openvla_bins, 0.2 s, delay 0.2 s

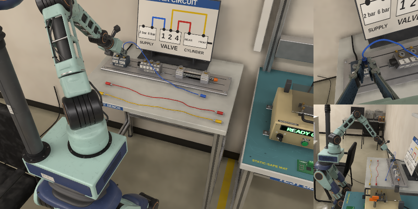R -179 -272 1573, 27 9 96, 94 21 -28, 13. Camera 911, -1 -76 -65

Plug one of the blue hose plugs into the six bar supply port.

128 128 128 128 128 128 0
